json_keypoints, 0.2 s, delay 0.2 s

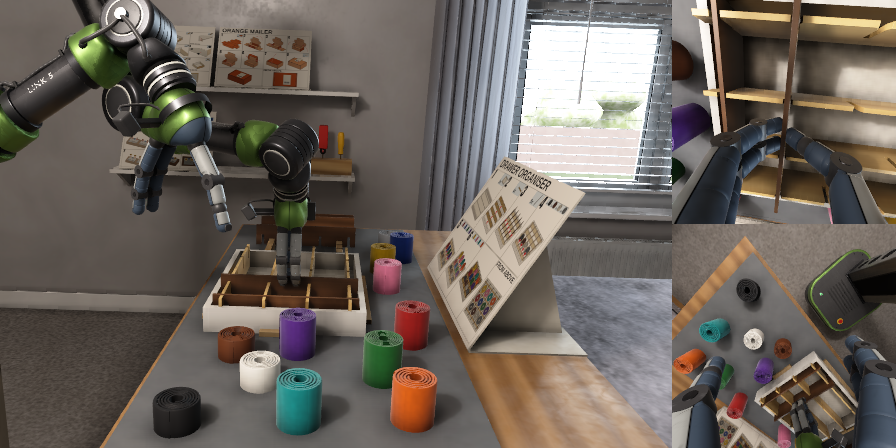R 416 -247 243, 0 0 -100, -82 58 0, 126, tips 0 -75 146, 12 74 147, -12 74 147. L 541 -9 76, 0 -9 -100, 1 100 -9, 0, tips 0 8 144, 12 -8 146, -12 -8 146. Base. Camera 607 -985 415, 1 97 -24, 100 0 4
{"right": {"points": [416.2, -246.8, 362.9, 476.1, -288.8, 242.9, 356.5, -204.8, 242.8], "thumb": [0.0, -74.9, 145.6], "index": [11.5, 73.7, 146.7], "middle": [-11.5, 73.7, 146.7]}, "left": {"points": [540.7, 2.1, 195.3, 541.2, 1.3, 74.9, 541.1, -18.7, 76.7], "thumb": [0.0, 8.3, 144.3], "index": [11.5, -7.9, 146.0], "middle": [-11.5, -7.8, 146.0]}, "base": [0.0, 0.0, 0.000]}

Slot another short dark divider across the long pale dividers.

{"right": {"points": [416.2, -246.7, 362.9, 476.0, -288.8, 243.0, 356.5, -204.8, 242.9], "index": [11.5, 73.6, 146.8], "middle": [-11.5, 73.6, 146.8]}, "left": {"points": [540.5, 1.9, 184.0, 541.1, 1.1, 63.6, 541.0, -18.9, 65.4], "thumb": [0.0, -9.8, 135.3], "index": [11.5, 9.0, 138.0], "middle": [-11.5, 8.6, 138.1]}, "base": [0.1, 0.0, 0.000]}
